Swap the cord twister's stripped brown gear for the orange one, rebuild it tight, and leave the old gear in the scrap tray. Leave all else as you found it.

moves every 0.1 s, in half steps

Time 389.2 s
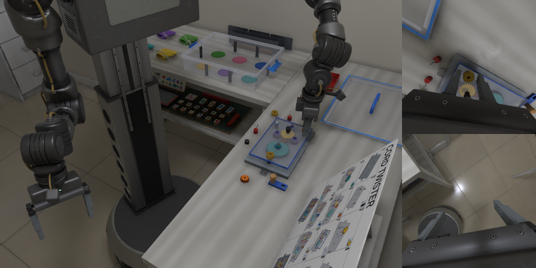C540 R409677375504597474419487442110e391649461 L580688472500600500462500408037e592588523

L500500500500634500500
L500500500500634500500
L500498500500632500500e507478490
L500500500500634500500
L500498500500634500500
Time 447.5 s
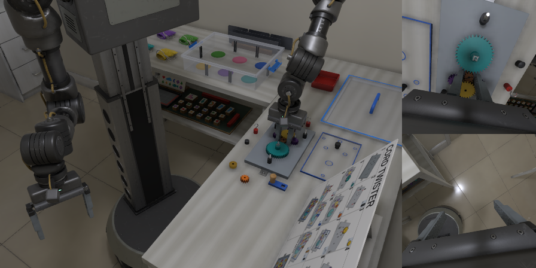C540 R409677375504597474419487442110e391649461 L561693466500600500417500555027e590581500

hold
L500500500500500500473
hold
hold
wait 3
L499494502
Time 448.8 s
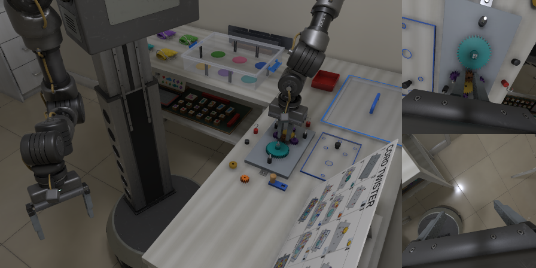C540 R409677375504597474419487442110e391649461 L561689466500600500417500555018e591578501

hold
L500494500
hold
hold
L513486521500498500500
L527474543500496500500
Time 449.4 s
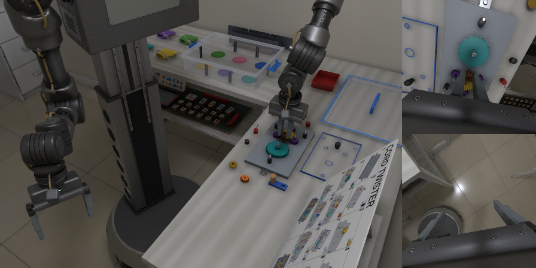C540 R409677375504597474419487442110e391649461 L561686467500600500416500555018e591576502

L545470571500492500500e522482597
L554478590500490500500
L563484600500490500500
L562488602500490500500
L563490600500490500500
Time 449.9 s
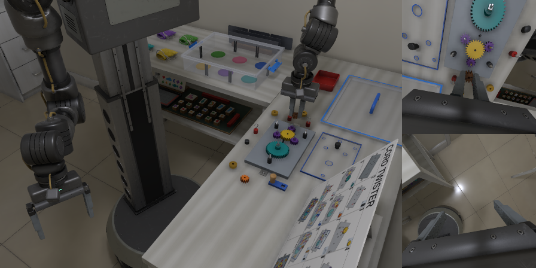C540 R409677376504597474419487442110e391649461 L575681487500600500413500549018e596571529

L561492599500490500500
L563494600500490500500
L564496601500490500500
L564498601500490500500
L563498600500488500500
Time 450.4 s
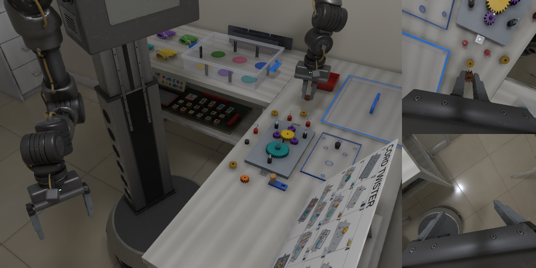C540 R409677376504597474419487442110e391649461 L591680511500600499409500541018e593566555

L563498600501488498500
L564500603501490498500
L563502600501490498500
L563504600500490500500
L564504601500490500500
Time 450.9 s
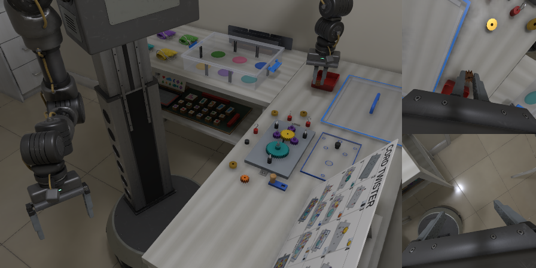C540 R409677375504597474419487442110e391649461 L607680535500600500405500532018e587563571

L563508600500490500500
L562510598501490498500
L556514591501490498500
L549518577501492498500
L538522558500494500500
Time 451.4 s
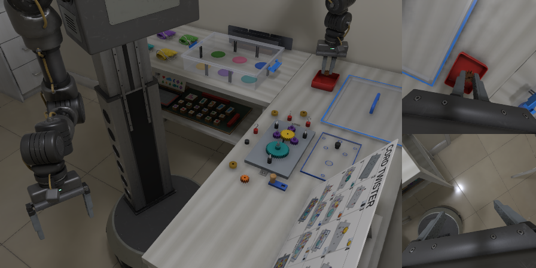C540 R409677376504597474419487442110e391649461 L621683558500600499403500525018e585564573

L520518533
L508512512
hold
hold
hold
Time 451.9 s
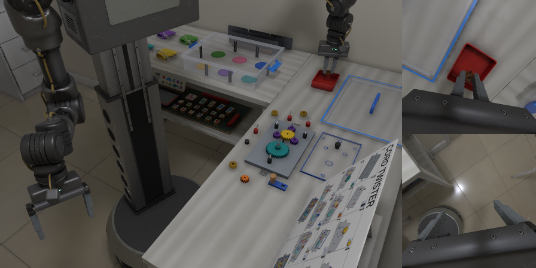C540 R409677375504597474419487442110e391649461 L624685562500600500403500523018e586566571

hold
L500518500
L500538500
L498550499
L500548500
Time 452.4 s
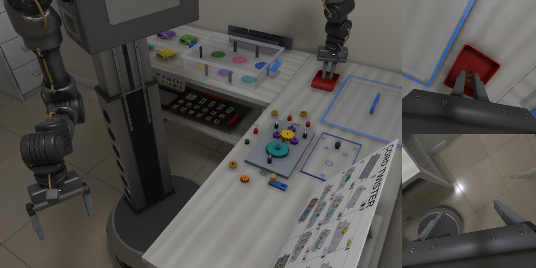C540 R409677375503597474419487442110e391649461 L624693562500600500403500523018e587570568

L500534500
L500516500
L500504500
L500500500
hold
hold
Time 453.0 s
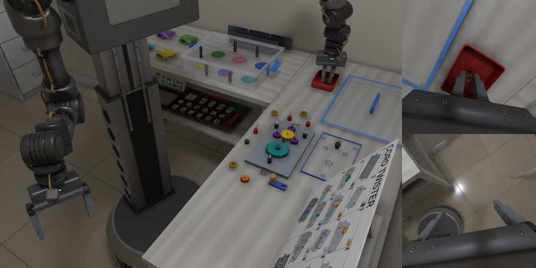C540 R409677375504597474419487442110e391649461 L624696562500600500403500523018e588574565

hold
L500500500500500500512
hold
hold
hold
L498494499
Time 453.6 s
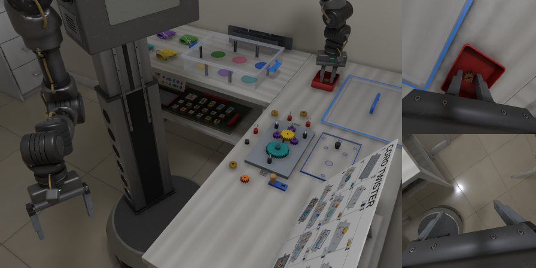C540 R409677375503597474419487442110e391649461 L624696562500600500403500523030e588574565

L494470493
L487446481500500500508
L465440451500502500500
L444450425500506500500
L431464404
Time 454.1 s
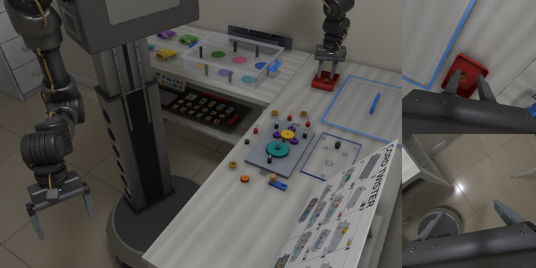C540 R409677376503597474419487442110e390649461 L618686554500600500403500525038e586566572

L427474398502506501500
L426480395501506503500
L426484395499508502500
L426488395499506502500
L426490397500506500500
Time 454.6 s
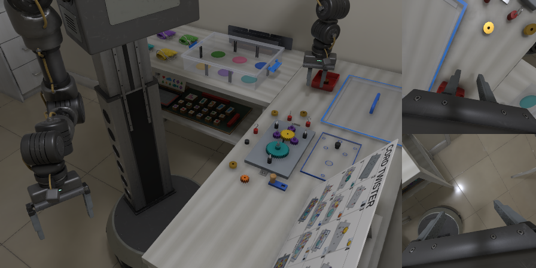C540 R409677375503597474419487442110e390649461 L602681532500600500404500530038e587565569

L426492395500506500500
L425494394500506500500e530516423
L425496394499506502500
L427496398500506500500
L426496397500506500500
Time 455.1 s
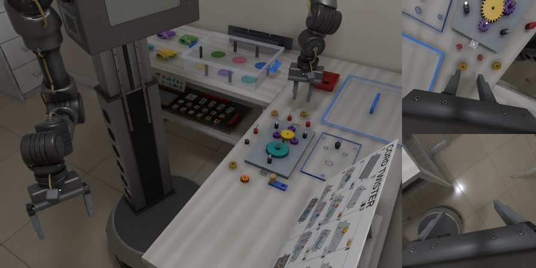C540 R409677375503597474419487442110e390649461 L581679504500600500406500535038e594570550

L424498396500508500500
L424500396499508502500e510524375
L426502397499506502500
L426502395500506500500
L426502397500506500500
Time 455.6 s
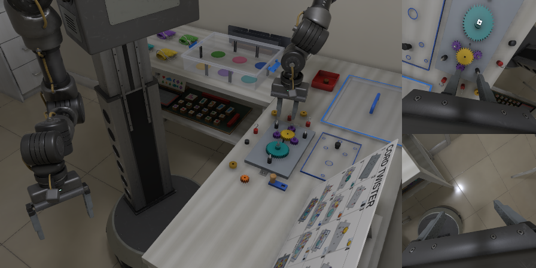C540 R409677375503597474419487442110e390649461 L563679479500600500408500540038e595576520

L426504397500506500500
L426506397500506500500
L426508397500506500500
L425510394500506500500e447518373
L426512395500506500500
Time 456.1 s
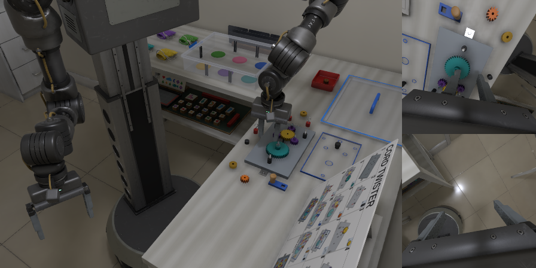C540 R409677375503597474419487442110e390649461 L544681455500600500410500545038e585583489

L426514397500506500500
L427520399500506500500
L432526406500506500500
L445534423498506499500
L460536443
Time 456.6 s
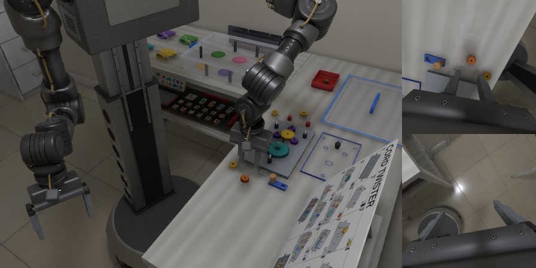C540 R409677375503597474419487442110e390649461 L528686433500600501413500549038e567588466

L479528469
hold
hold
L502500501
L500500500
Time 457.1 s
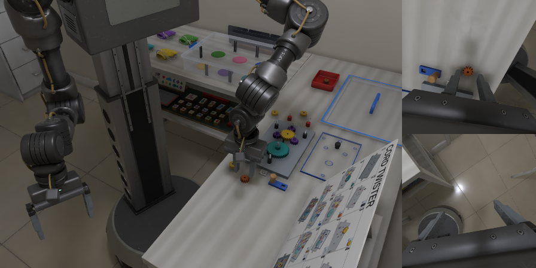C540 R409677375503597474419487442110e391649461 L524690428500600500413500550038e563591464

hold
hold
L503508499500520500500
L504516500500534500500
L504526500500530500500
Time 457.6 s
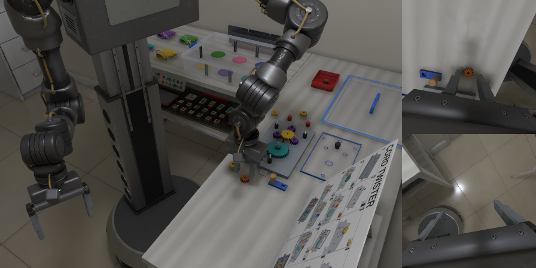C540 R409677375504597474419487442110e391649461 L524691428500600500417500556038e562591463

L502532501
L502526501
L500516500500500500462
hold
hold
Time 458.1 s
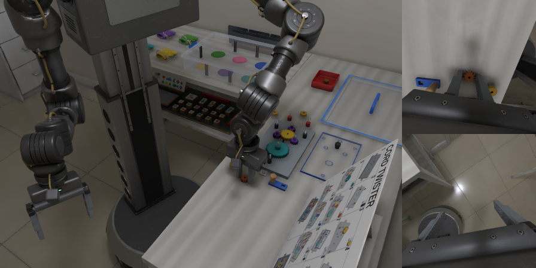C540 R409677375504597474419487442110e391649461 L525697428500600500423500563026e561593463

hold
hold
hold
L504472506
L511446514
L526428529500498500500
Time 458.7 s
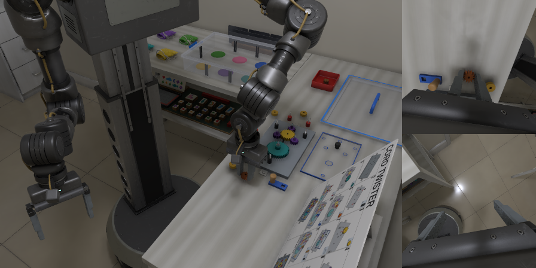C540 R409677375504597474419488442110e391649461 L525692428500600499423501563025e563590464

L542430547502496501500
L557438563502492501500
L568452574502492501500e569456570
L573468581500492500500e568464583
L576482584500492500500
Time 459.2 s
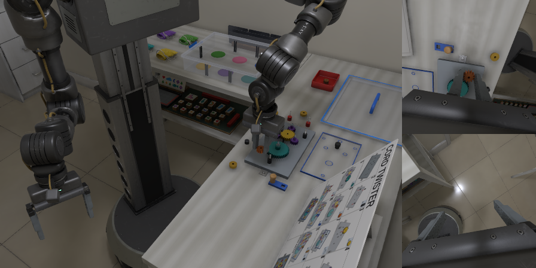C540 R409677375504597474419488442110e391649461 L539678443500600500419500559025e580579478

L574496584500492500500
L574508584502492501500
L571524577502492501500
L561538569500492500500
L543550550
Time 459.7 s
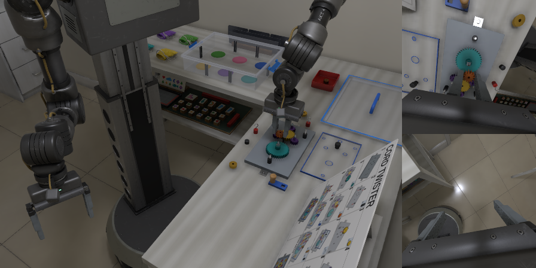C540 R409677375504597474419487442110e391650461 L557682462500600500415500553025e590579501

L526552529
L512536512500498500500
hold
hold
L498500499
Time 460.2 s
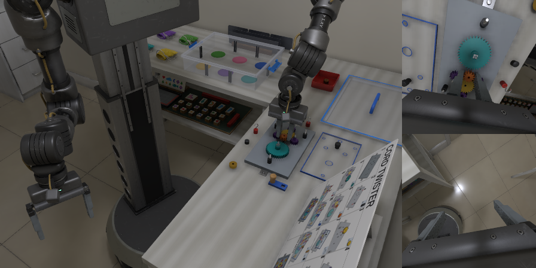C540 R409677375504597474419487442110e390649461 L561689466500600500415500552025e591583506

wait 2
L500500500
L500500500500498500500
L500502500500496500500
L500506500
L500510500
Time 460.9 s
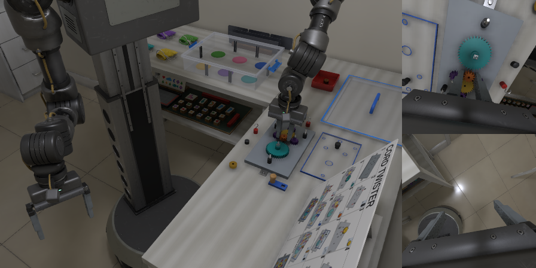C540 R409677375504597474419487442110e390650461 L561689466500600500414500551025e590583506

L500512500
L500510500
L500508500500506500500
L500506500500512500500
L500506500
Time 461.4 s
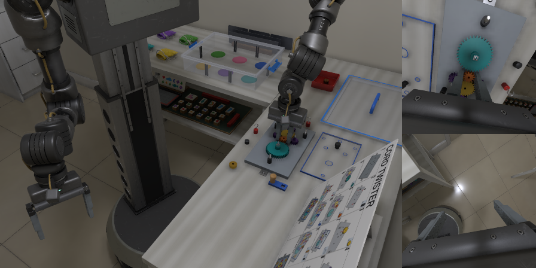C540 R409677375504597474419487442110e390650461 L561692466500600500416500554025e590585505

L500508500
L500510500
L500510500
hold
hold
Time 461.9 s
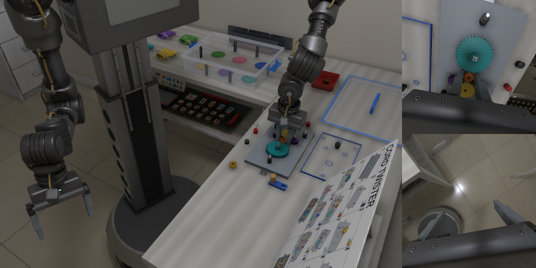C540 R409677375504597474419487442110e390649461 L561693466500600500417500555025e589586505

L500502500500500500510
L500502500500500500504
L500498500
L500472500e507476499
L504448500500496500500
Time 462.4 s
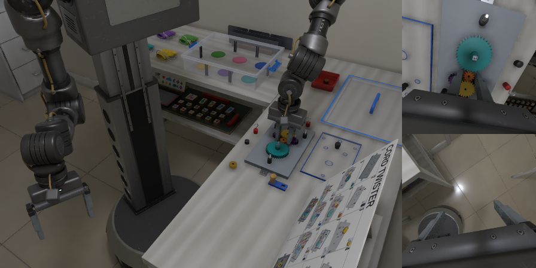C540 R409677375503597474419487442110e391649461 L561691466500600500416500555029e590585505

L532444497500468500500
L562460493500434500500
L590480490500408500500
L603496489500396500503
L607506491500392500500
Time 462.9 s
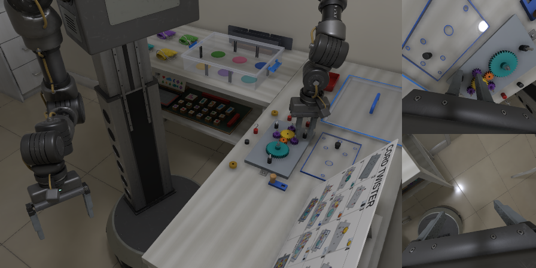C540 R409677376503597474419487442110e391649461 L579684463500600500400500494029e593579511

L608510489500392500500
L603514489500394500500
L596518490500400500500
L580522492501416498500
L564524494501436498500
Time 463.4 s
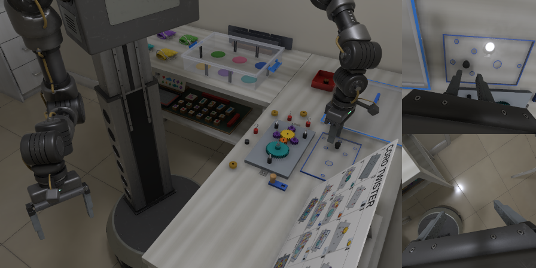C540 R409677375504597474419487442110e391649461 L602688460499600500436500423032e591583510

L537518497501464498500
L514510498
L501502498498498499500
L500500500498500499500
hold
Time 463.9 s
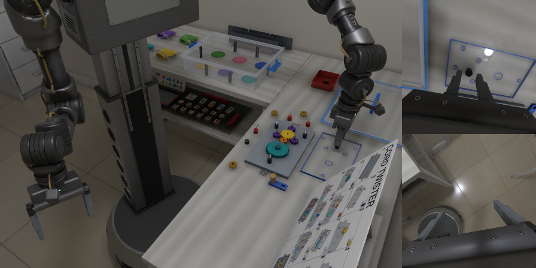C540 R409677375504597474419487442110e391649461 L605690460500600500445499417032e590585508

hold
hold
L498522499
L498540499
L497538501
L501520498
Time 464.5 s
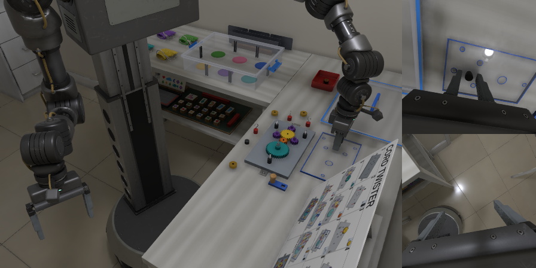C540 R409677375504597474419487442110e391649461 L605695460500600500445500417032e588589506

hold
hold
hold
L500500500500500500467
hold
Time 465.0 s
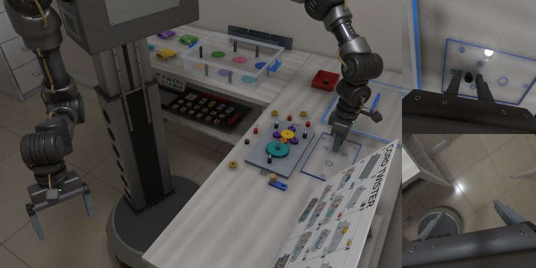C540 R409677375504597474419487442110e391649461 L605696460500600500445500417032e588589506

L500500500
hold
hold
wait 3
L499472502e511476509
L495446502
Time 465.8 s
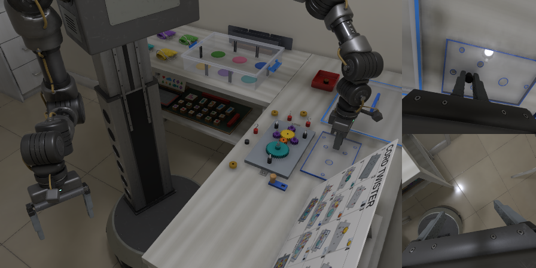C540 R409677375503597474419487442110e391649461 L605694460500600500445500417017e589589506

L475424506
L449426517
L425438526
L408454529
L400472532
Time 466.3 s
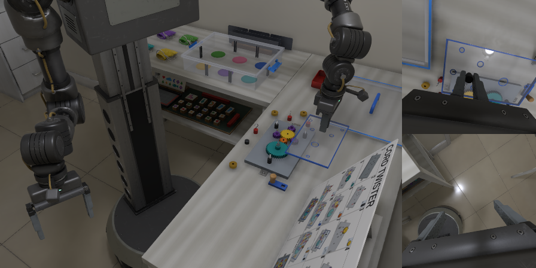C540 R409677376503597474419487442110e391649461 L590679465501600499445500417017e594579517

L398484533
L398496531
L404504529
L423516525e495516498
L446524518
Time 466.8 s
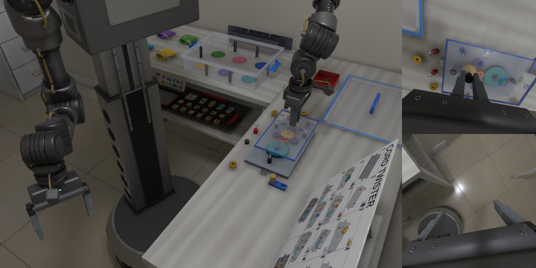C540 R409677375504597474419487442110e390649461 L568680473500600500445500417017e593582521

L472520509
hold
L498500499
hold
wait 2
L500500500
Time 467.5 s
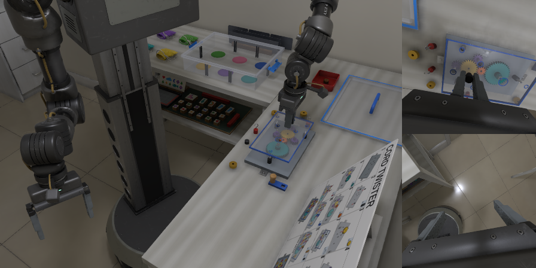C540 R409677375503597474419487442110e391649461 L566682473500600500445500417017e593584520

L500504500
L500508500
L500510500
L500510500
L500510500
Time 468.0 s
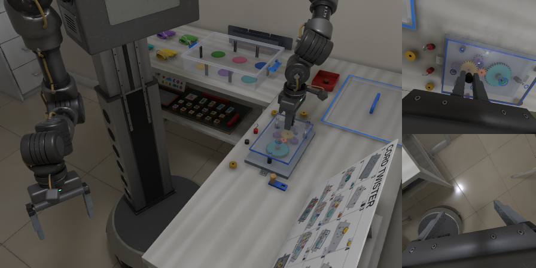C540 R409677375503597474419487442110e391649461 L566684473500600500445500417017e592585520

L500510500
L500510500
L498510499
L498510499
L500510500
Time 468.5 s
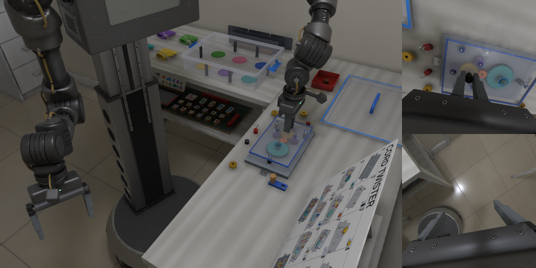C540 R409677375503597474419487442110e391649461 L566687473500600500445500417017e592587520

L500512500
L499512502
L497508501
hold
L500500500
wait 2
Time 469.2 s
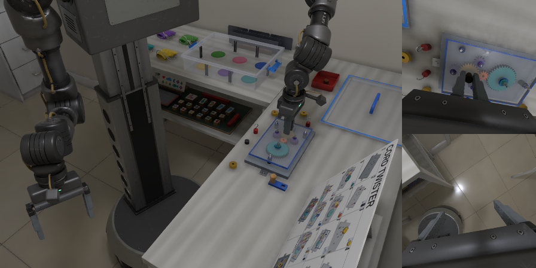C540 R409677375504597474419487442110e391649461 L566689474500600500445500417017e591588520

L500502500500500500515
hold
hold
hold
L500484500
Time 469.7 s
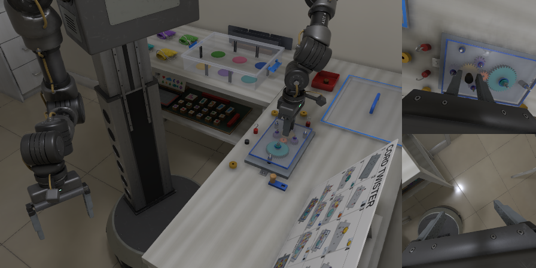C540 R409677375503597474419487442110e391649461 L566689474500600500445500417032e591588520

L499460502500498500500
L498450519500476500505
L493462550500440500500
L488482576500408500500
L488496586500394500500e500492574
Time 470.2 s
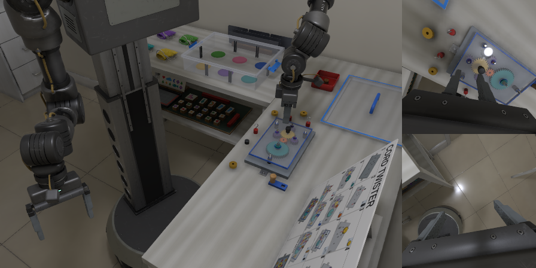C540 R409678375504597474419488442110e391649461 L565681481500600499476499403037e593584529

L488504586500392500500
L488510586502392501500
L486514586502396501500
L488520582500398500500
L488530571500410500500
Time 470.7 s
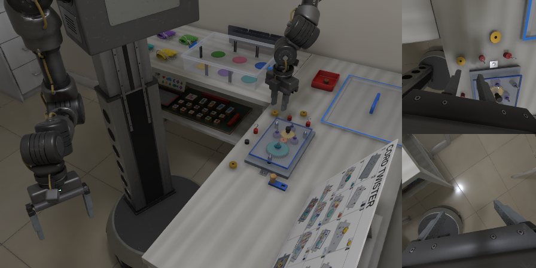C540 R409677375504597474419487442110e391650461 L562685504500600500566500425037e591583547

L492540553500434500500
L495538531500460500500
L499522513
L499508502
L500500500500500500500
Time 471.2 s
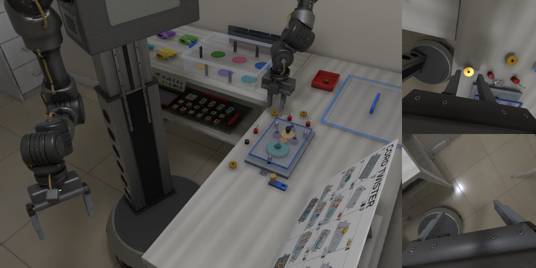C540 R409677375504597474419487442110e391650461 L561691509500600500582500443037e589585553

hold
L500500500
hold
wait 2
L500524500
L500546500
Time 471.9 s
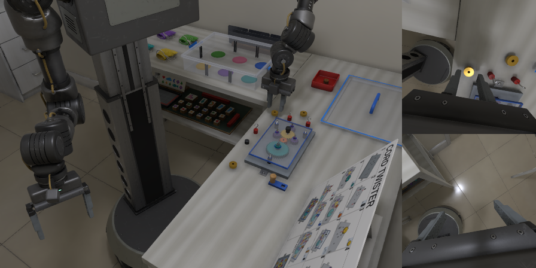C540 R409677375504597474419487442110e390650461 L561692509500600500582500443037e589586553

L500544500
L500522500e500508491
L500506500
hold
hold
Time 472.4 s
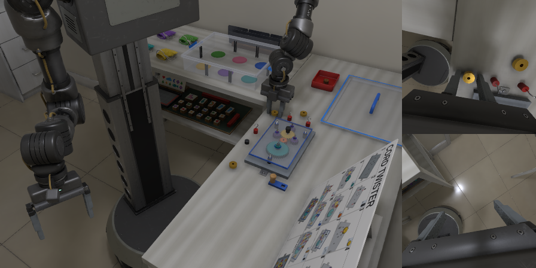C540 R409677375504597474419487442110e390650461 L561698510500600500582500443037e588589551

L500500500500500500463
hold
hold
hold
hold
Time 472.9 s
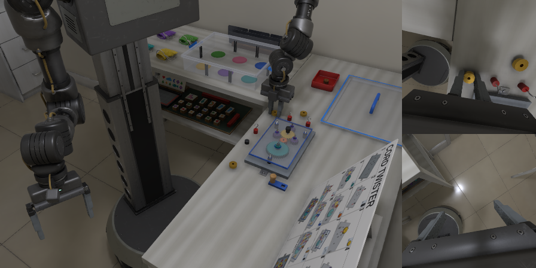C540 R409677375504597474419487442110e390650461 L561698510500600500582500443023e588589551

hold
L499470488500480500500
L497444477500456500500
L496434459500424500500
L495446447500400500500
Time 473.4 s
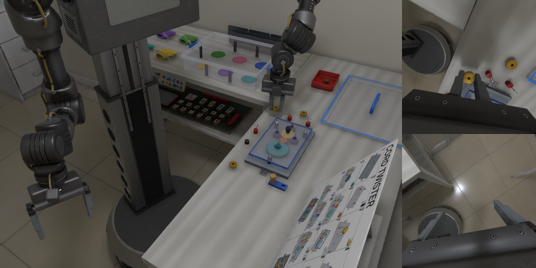C540 R409677376504597474419487442110e390650461 L561688504500600500597500475024e590586550

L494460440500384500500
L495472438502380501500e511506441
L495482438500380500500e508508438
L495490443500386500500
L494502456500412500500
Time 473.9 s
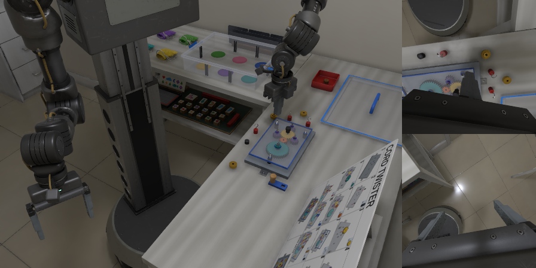C540 R409677375503597474419487442110e390649461 L559683491500600500581500559000e591588537

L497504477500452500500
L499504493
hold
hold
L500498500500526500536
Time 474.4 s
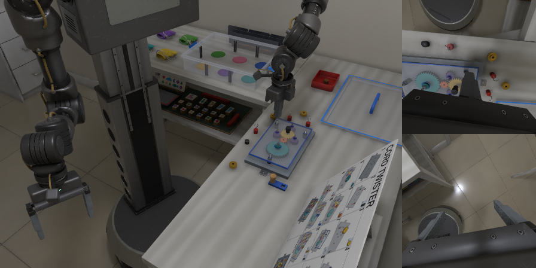C540 R409677376503597474419487442110e391649461 L559684488500600500567500574000e591589534

L500498500500554500500
L500498504500582500500
L499500506500596500500
L500500509500604500500
L501498512500606500500e503488503
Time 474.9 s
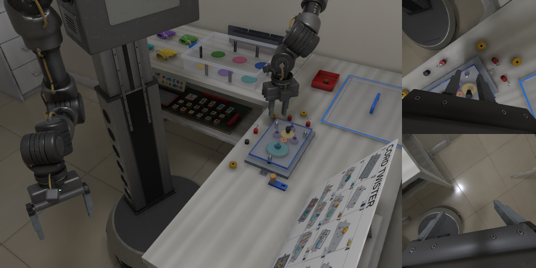C540 R409677375504597474419487442110e391649461 L559683489500600500599500511036e591589534

L501498513500608500500
L501498513500608500500
L499500513497608501500
L501500513494608499500
L500500515489606500500
